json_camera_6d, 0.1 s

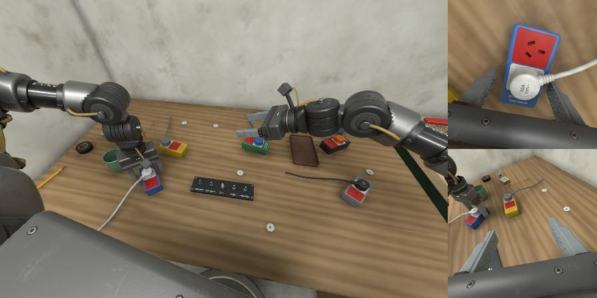R 70 -76 532, -80 0 60, 46 -65 61, 78. L -274 85 614, 0 67 74, -87 36 -33, 78. Base. Head 19 47. Camera 544, 0 -68 -74
{"right": {"position": [0.070, -0.076, 0.532], "rotation": [-0.389, -0.759, -0.523, 0.456, -0.652, 0.606], "gripper": 0.078}, "left": {"position": [-0.274, 0.085, 0.614], "rotation": [0.491, 0.644, -0.587, -0.871, 0.362, -0.332], "gripper": 0.078}, "base": [0.000, 0.000, 0.000], "head": [0.327, 0.829]}

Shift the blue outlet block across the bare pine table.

{"right": {"position": [0.070, -0.076, 0.532], "rotation": [-0.389, -0.758, -0.523, 0.456, -0.652, 0.606], "gripper": 0.078}, "left": {"position": [-0.275, 0.092, 0.622], "rotation": [0.489, 0.645, -0.588, -0.872, 0.360, -0.330], "gripper": 0.078}, "base": [0.000, 0.000, 0.000], "head": [0.326, 0.829]}
